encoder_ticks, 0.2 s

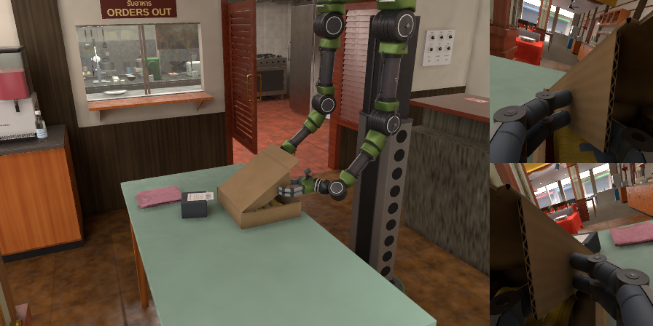R joints 8 -5 53 115 -72 -38, 514 -139 142, 98 21 -5, 20 -96 -19, 0, tips 0 -10 145, 12 6 146, -12 7 146. L joints 6 -6 54 118 -69 -39, 510 135 141, 98 -18 -5, -16 -97 19, 0, tips 0 10 145, 12 -7 146, -12 -7 146. Torso joints 833. Base. Camera 1193 1477 805, -34 -87 -34, -93 37 -2
2140,1991,2646,3358,1233,1617,0,0,-10,145,12,6,146,-12,7,146,2114,1974,2664,3396,1266,1606,0,0,10,145,12,-7,146,-12,-7,146,833,0,0,2048

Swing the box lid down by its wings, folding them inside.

2157,2056,2496,3358,1155,1515,0,0,-3,142,12,1,144,-12,0,143,2129,2031,2533,3397,1189,1518,0,0,3,142,12,1,143,-12,3,142,833,0,0,2048
